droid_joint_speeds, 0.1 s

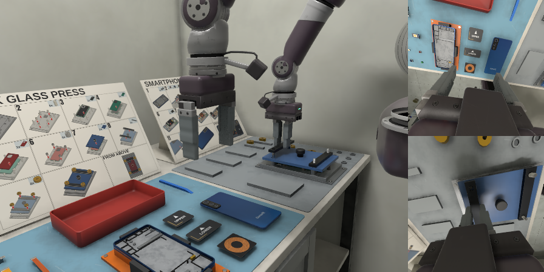R joints -13 22 44 85 0 29 102, 436 -104 70, 1 0 -100, -100 -1 -1, 19. L joints 21 18 9 120 0 32 -20, 369 308 175, 1 0 -100, 2 -100 0, 88. Torso joints 802. Base. Camera 38 686 322, 65 -72 -25, -75 -66 -4

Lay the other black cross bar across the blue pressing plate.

[0.01, 0.09, 0.03, -0.04, 0.00, -0.08, -0.01, 0.88, 0.00, 0.00, 0.00, 0.00, 0.00, 0.00, 0.00, 0.06, 0.000, 0.000, 0.000, 0.00]
